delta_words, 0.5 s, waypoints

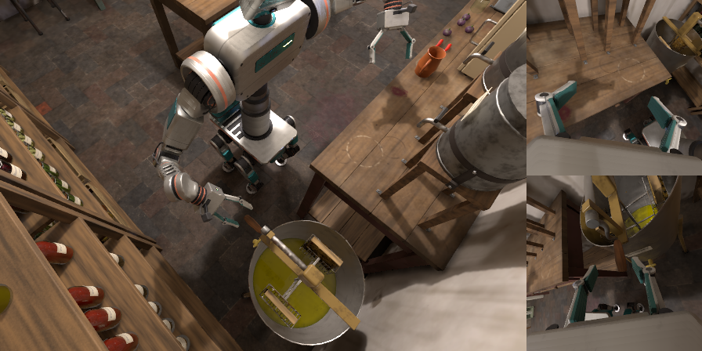R -79 943 252, 70 70 -15, -61 47 -65, 75. L 520 773 844, 14 70 -70, -98 0 -19, 144. Camera 1446, 0 92 40, 100 0 0

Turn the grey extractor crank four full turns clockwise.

R right 4 down 15 near 6 tipnear 1 cw 1 tipleft 1 close 15 L right 0
